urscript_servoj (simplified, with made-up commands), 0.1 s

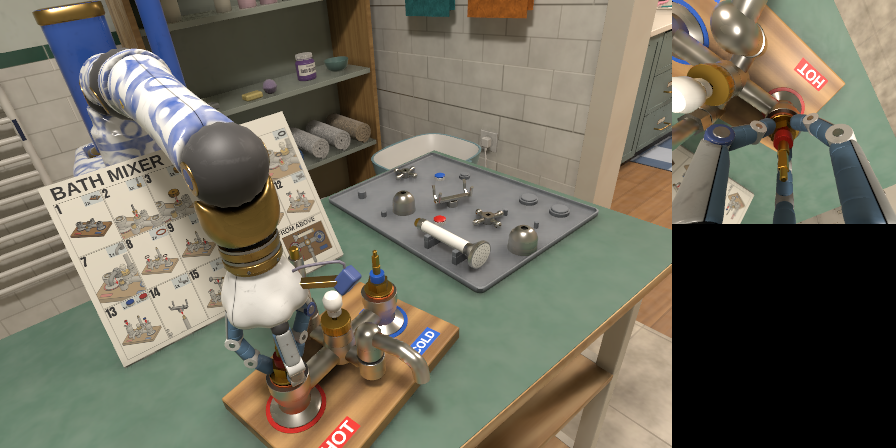R joints 3 75 14 27 -14 78 71, 724 -2 107, 2 0 -100, 37 -93 0, 23, tips 0 -19 144, 19 6 147, -17 11 145. Torso joints 595. Base. Camera 1072 -104 498, -74 42 -52, 56 82 -13
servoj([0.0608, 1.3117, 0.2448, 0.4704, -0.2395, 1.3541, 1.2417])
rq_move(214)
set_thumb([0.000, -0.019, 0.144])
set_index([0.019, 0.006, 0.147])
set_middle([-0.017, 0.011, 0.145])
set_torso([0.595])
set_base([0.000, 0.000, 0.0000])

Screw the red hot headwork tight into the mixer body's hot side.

servoj([0.0476, 1.3038, 0.1801, 0.4845, -0.1795, 1.3505, 1.7033])
rq_move(240)
set_thumb([0.000, -0.005, 0.137])
set_index([-0.009, -0.005, 0.131])
set_middle([0.002, -0.002, 0.133])
set_base([0.000, 0.000, 0.0003])
